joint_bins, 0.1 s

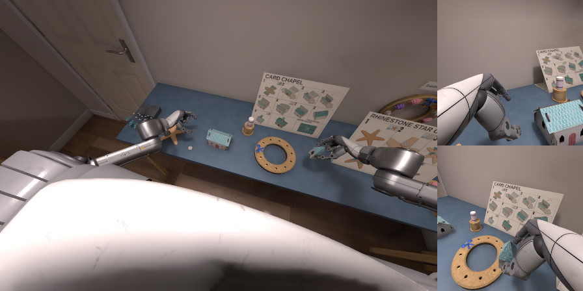R joints 42 83 -85 115 25 -7 85, 527 -309 186, -10 46 -88, 98 21 0, 15, tips 15 29 134, 17 72 136, 7 49 68, -11 47 60. L joints -7 54 -31 109 3 -9 74, 526 305 134, 31 -53 -79, -94 -2 -35, 38, tips 12 -13 134, 16 -88 135, 7 -47 80, -11 -43 72. Torso joints 885. Base. Head 18 61. Camera 115 20 766, 46 15 -88, 32 -95 0

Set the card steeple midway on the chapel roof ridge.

121 118 140 135 120 110 136 0 128 128 128 128 128 128 128 128 128 128 128 128 128 128 128 128 128 128 128 95 128 128 128 128 128 128 128 128 128 128 128 128 128 128 128 128 128 128
